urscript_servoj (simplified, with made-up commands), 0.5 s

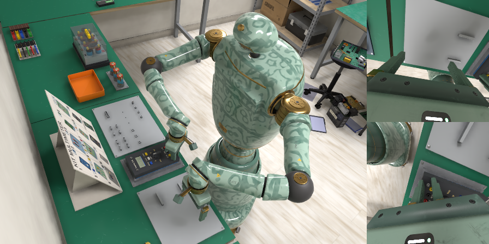R joints 91 9 -99 97 110 -97 -3, 419 20 862, 0 0 -100, 85 53 0, 19. L joints 100 53 -97 102 120 -101 78, 497 278 927, 0 0 -100, -4 -100 0, 110. Torso joints 290. Base. Camera 881 688 1953, -40 -55 -73, -85 52 8
right: servoj([1.5913, 0.1603, -1.7259, 1.6981, 1.9235, -1.6981, -0.0535])
right: rq_move(211)
left: servoj([1.7486, 0.9328, -1.6952, 1.7864, 2.1022, -1.7586, 1.3558])
left: rq_move(0)
set_torso([0.290])
set_base([0.000, 0.000, 0.0000])

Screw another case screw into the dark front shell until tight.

right: servoj([1.4874, 0.1852, -1.6086, 1.7240, 1.9054, -1.8552, -1.0223])
left: servoj([1.7506, 0.9338, -1.6949, 1.7880, 2.1038, -1.7602, 1.3571])
set_base([0.000, 0.000, -0.0001])
